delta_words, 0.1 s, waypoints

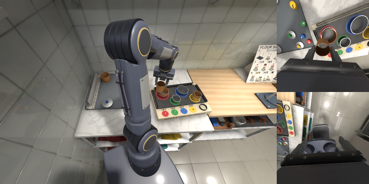R 398 254 -1, 0 100 0, 38 0 -93, 110. L 143 524 471, 0 100 0, 96 0 -27, 50. Base. Head 68 52. Camera 717, 0 79 61, 100 0 0

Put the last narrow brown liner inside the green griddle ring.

R right 0 tipaway 0 L right 78 down 6 near 25 tipnear 1 close 2 B500500500 E499500
